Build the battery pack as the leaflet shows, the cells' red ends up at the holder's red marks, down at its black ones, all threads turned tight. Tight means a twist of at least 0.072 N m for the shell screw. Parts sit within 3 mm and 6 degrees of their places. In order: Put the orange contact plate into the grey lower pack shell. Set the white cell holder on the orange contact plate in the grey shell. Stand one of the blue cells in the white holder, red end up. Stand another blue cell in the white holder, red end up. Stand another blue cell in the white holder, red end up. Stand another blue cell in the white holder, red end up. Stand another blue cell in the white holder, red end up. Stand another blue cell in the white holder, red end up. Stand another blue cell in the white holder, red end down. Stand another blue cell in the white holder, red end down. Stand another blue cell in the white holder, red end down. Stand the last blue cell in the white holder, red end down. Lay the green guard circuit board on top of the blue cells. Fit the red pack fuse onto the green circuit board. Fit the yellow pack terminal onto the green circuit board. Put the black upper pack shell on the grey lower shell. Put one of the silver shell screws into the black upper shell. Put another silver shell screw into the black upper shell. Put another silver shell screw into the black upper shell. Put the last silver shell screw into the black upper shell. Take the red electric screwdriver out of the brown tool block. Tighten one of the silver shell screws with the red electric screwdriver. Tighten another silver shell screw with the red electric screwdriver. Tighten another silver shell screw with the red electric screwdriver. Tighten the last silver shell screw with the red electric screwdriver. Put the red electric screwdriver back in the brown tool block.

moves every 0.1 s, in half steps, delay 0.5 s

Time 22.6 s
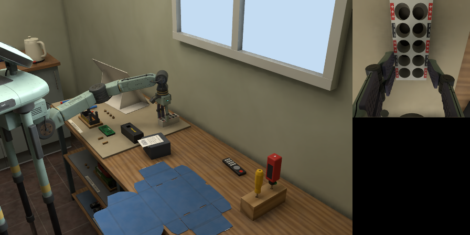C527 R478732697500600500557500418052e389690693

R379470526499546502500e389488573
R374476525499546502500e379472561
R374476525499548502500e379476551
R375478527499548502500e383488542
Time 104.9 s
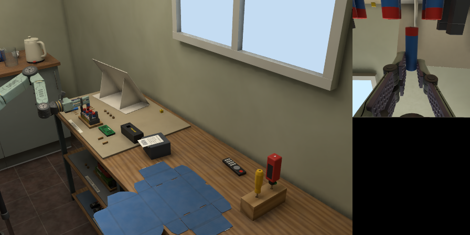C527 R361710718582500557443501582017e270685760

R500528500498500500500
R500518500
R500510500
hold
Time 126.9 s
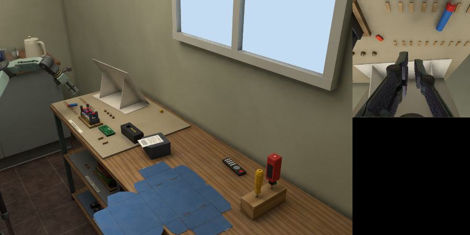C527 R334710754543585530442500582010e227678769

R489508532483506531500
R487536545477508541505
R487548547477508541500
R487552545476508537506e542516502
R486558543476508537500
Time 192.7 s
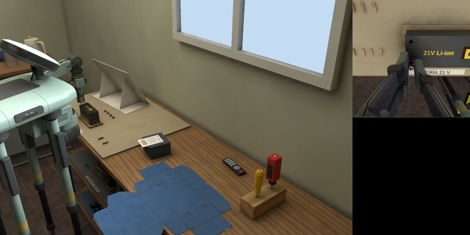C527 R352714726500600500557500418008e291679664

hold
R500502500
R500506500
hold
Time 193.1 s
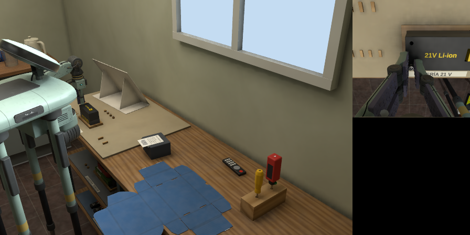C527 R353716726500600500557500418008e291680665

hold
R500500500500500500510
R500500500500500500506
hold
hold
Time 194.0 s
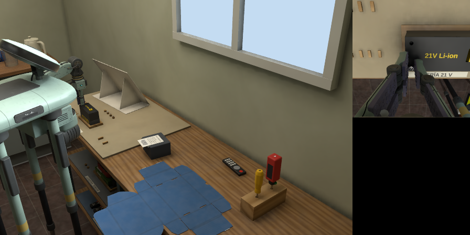C527 R352717726500600500557500418012e290681665

R555478521e540474537
R578498530e554480550
R584512530e557488554
R575518527
R571522528
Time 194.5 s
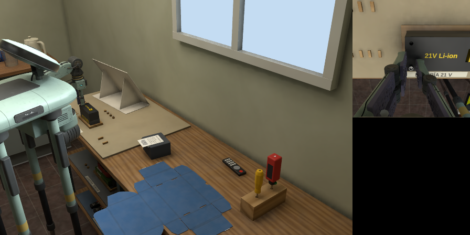C527 R353716726500600500557500418015e291680665

R578532530
R578548530e552514545
R567560527e545520538
R545560515e527524526
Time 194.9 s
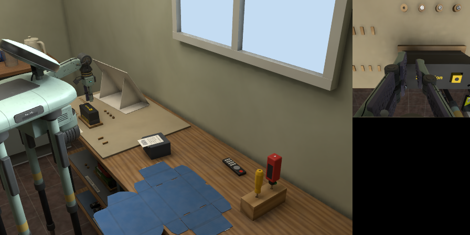C527 R367714731500600500557500418015e301676675

R520552507e507522513
R504532501e497516505
hold
hold
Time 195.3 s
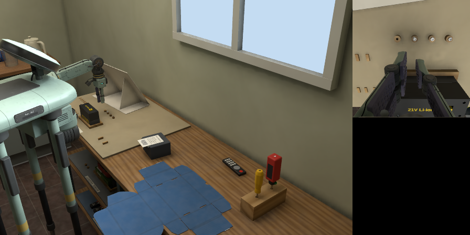C527 R382721737499600500557500418015e312678685

hold
R500516500
R500530500
R498534500
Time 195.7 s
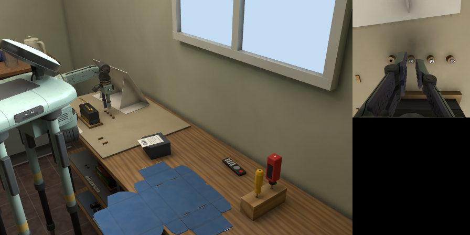C527 R389731740500600500557500418015e315683689

R500524500
R500512500
hold
R500500500
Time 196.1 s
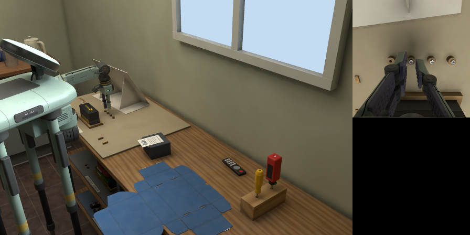C527 R389732740500600500557500418015e315683689

R500500500500500500492
hold
hold
hold
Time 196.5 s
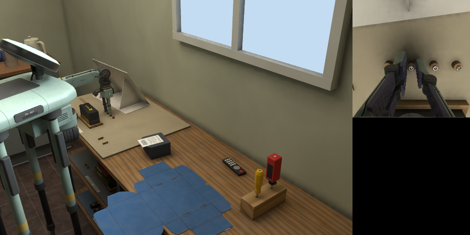C527 R388738740500600500557500418015e314686689

hold
R500500500500500500497
R500500500500500500497
R500500500500500500497
R500500500500500500497
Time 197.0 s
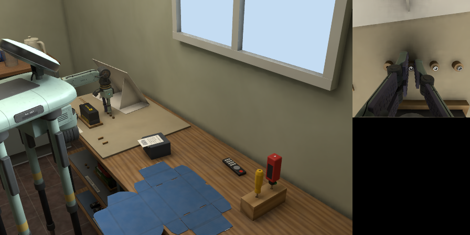C527 R388738740500600500557500418009e314686689

R500500500500500500497
R500500500500500500497
R498486499500500500497
R493460498500500500497e500476492
R473434492500500500497e489462480
R447420485
R429424481
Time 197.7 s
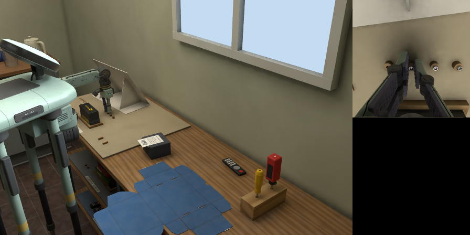C527 R388738740500600500557500418008e314686689

R431438480498500500497
R435448481498500500497e464478462
R427446479498500500497e462476456
R431458480500500500497
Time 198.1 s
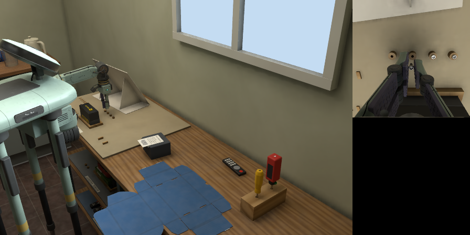C527 R385728738500600500557501418008e313682687

R447486487500500500497
R469506491498500500497
R487506497499500502497
R498502499500500502497
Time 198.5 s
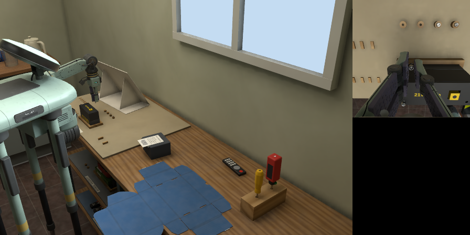C527 R371715734500600500557500418008e304677679

R502500500500500500497
hold
R500502502500500500497
R500506502
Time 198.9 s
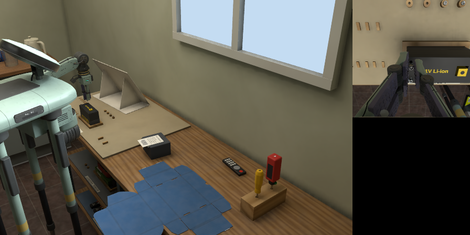C527 R361712731500600500557500418008e298677672

R500510500
R500514500
R500514500
R500514500
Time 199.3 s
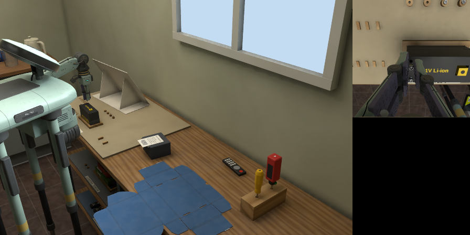C527 R361712731500600500557500418008e298677672

R500510500
R500508500
hold
R500508500498500500497
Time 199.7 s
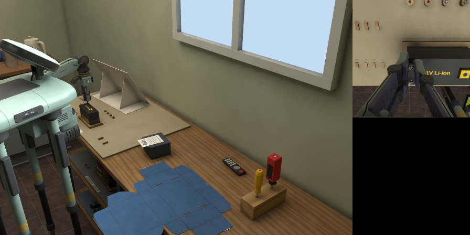C527 R361715731500600500557500418008e297678672

R500508500498500500497
hold
R500508500500500500497
R500508500500500500497
R500508500500500500497
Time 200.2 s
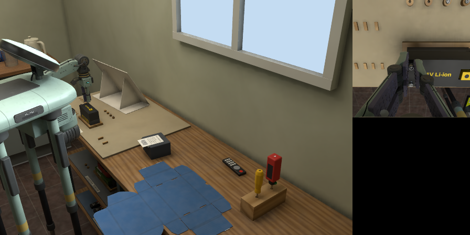C527 R361715731500600500557500418008e297678672

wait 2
R500500500
R500494500e501492498
R500500500500502498500e499494496
R500508500
R500510500
hold
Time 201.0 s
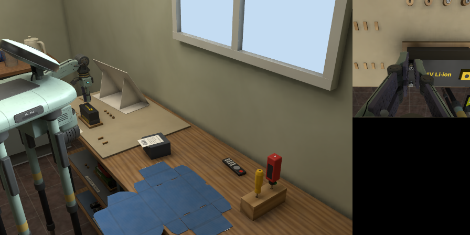C527 R361715731500600500557501418008e297678672

hold
R500504500
R500506500
R500506500
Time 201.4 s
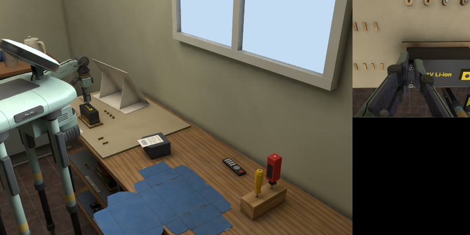C527 R361716731500600500556500417008e297678671

hold
hold
R500502500500500502510
R500502500500500502506
hold
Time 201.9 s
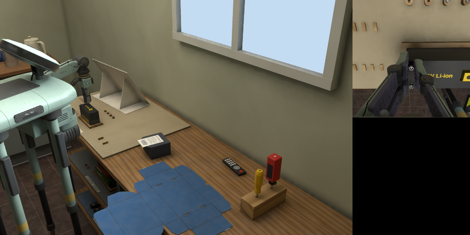C527 R361717731501600500556500417009e297679671

hold
hold
hold
R515486500
R535476499
